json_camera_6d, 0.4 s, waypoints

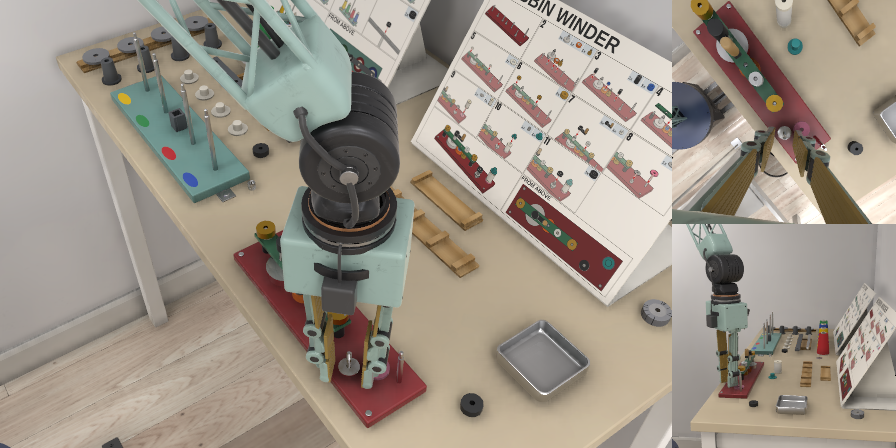R 14 164 875, 1 71 71, 98 13 -14, 37. Camera 1602, -1 -70 -71
{"arm": {"position": [0.014, 0.164, 0.875], "rotation": [0.189, -0.697, 0.692, 0.982, 0.129, -0.138], "gripper": 0.037}}

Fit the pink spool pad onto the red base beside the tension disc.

{"arm": {"position": [0.018, 0.124, 0.837], "rotation": [0.260, -0.687, 0.679, 0.966, 0.177, -0.190], "gripper": 0.036}}
